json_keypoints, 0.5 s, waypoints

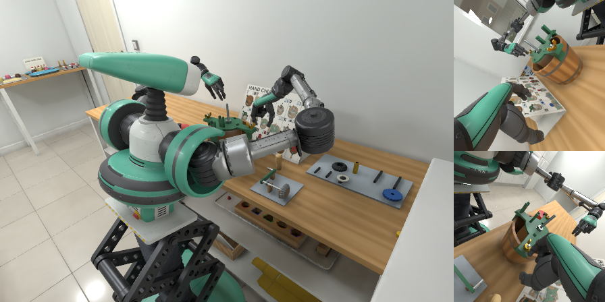R 491 -101 222, -2 3 -100, -30 95 3, 23, tips 15 20 124, 14 73 126, 7 43 74, -10 40 66, -22 39 60. L 628 284 224, 23 -29 -93, 27 94 -23, 76, tips 16 -1 124, 24 -93 126, 6 -92 125, -10 -40 66, -21 -39 60. Base. Camera -267 -661 669, 60 61 -52, 68 -73 -9
{"right": {"points": [494.1, -103.8, 342.3, 497.6, -121.2, 221.7, 484.8, -80.1, 223.1], "thumb": [14.7, 20.0, 124.0], "index": [14.4, 72.9, 125.5], "middle": [6.7, 43.3, 73.8], "ring": [-10.2, 40.2, 65.9], "little": [-21.6, 38.9, 59.7]}, "left": {"points": [599.8, 319.1, 334.9, 640.7, 329.3, 212.7, 615.0, 239.1, 234.5], "thumb": [15.5, -1.1, 124.5], "index": [23.8, -92.5, 125.6], "middle": [6.2, -92.4, 125.4], "ring": [-10.0, -40.1, 65.8], "little": [-21.2, -38.8, 60.0]}, "base": [0.0, 0.0, 0.000]}

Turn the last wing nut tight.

{"right": {"points": [467.9, -97.9, 341.7, 473.4, -114.1, 221.1, 456.2, -75.9, 222.5], "thumb": [14.8, 20.1, 124.0], "index": [15.5, 71.6, 125.3], "middle": [6.7, 43.3, 74.0], "ring": [-10.3, 40.1, 65.8], "little": [-21.7, 38.9, 59.5]}, "left": {"points": [599.7, 318.6, 335.4, 640.6, 328.8, 213.2, 614.9, 238.7, 234.9], "thumb": [15.5, -1.4, 124.5], "middle": [6.2, -92.7, 125.4], "ring": [-10.1, -40.2, 66.0], "little": [-20.9, -38.7, 59.9]}, "base": [-0.1, 0.1, 0.000]}
